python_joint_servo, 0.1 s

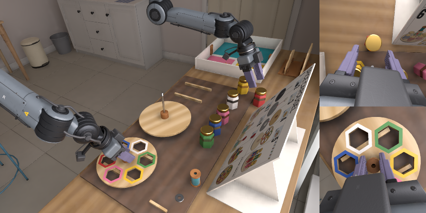R joints -34 36 -8 100 -42 -24 -4, 200 -253 808, 17 42 -89, 92 -38 0, 29. L joints -10 3 8 96 -20 -60 6, 456 275 871, 42 -6 -90, -13 -99 0, 60. Torso joints 611. Base. Camera 631 -571 1402, -50 61 -62, 82 57 -10
right.servo_j([-0.595, 0.626, -0.146, 1.754, -0.737, -0.414, -0.078])
right.gripper.move(0.029)
left.servo_j([-0.168, 0.048, 0.132, 1.668, -0.347, -1.048, 0.104])
left.gripper.move(0.060)
torso.move(0.611)
base.move(0.000, 0.000, 0.000)

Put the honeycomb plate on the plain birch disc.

right.servo_j([-0.626, 0.651, -0.118, 1.831, -0.764, -0.438, -0.023])
right.gripper.move(0.018)
